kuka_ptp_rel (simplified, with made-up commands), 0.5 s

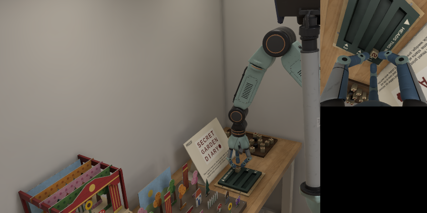R joints -33 30 123 -9 20 10, 322 228 51, 0 2 -100, 86 51 1, 26, tips 0 -20 146, 19 10 146, -19 10 146. Torso joints 287. Base. Camera -822 1017 943, 86 -33 -39, -40 -91 -10

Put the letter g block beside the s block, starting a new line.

PTP_REL {A1 13.08, A2 -0.01, A3 -6.21, A4 4.52, A5 5.63, A6 -47.38}
GRIP(27.5)
SET_thumb({thumb_x 0.0, thumb_y -1.1, thumb_z 0.6})
